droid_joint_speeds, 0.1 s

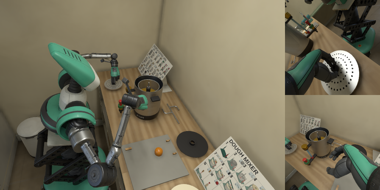R joints 81 75 -20 123 114 -86 54, 397 -184 331, -19 55 -81, 97 21 -8, 31, tips 15 24 125, 24 69 126, 6 70 126, -10 40 66, -22 39 60. L joints 96 94 -87 96 127 -89 -100, 388 434 39, 0 0 -100, 16 99 0, 20, tips 15 -27 124, 24 -62 126, 6 -62 125, -10 -42 56, -22 -42 51. Torso joints 145. Base. Camera 166 -917 1034, 27 72 -64, 95 -30 6

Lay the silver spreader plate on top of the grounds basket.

[0.01, -0.02, -0.01, -0.01, -0.02, -0.01, 0.01, 0.68, 0.000, 0.000, 0.000, 0.000, 0.000, 0.000, 0.000, 0.000, 0.000, 0.000, 0.000, 0.000, 0.000, 0.000, 0.000, 0.19, 0.07, 0.39, 0.23, 0.14, -0.08, 0.84, 0.94, 0.000, 0.000, 0.000, 0.000, 0.000, 0.000, 0.000, 0.000, 0.000, 0.000, 0.000, 0.000, 0.000, 0.000, 0.000, 0.000, 0.000, 0.000, 0.00]
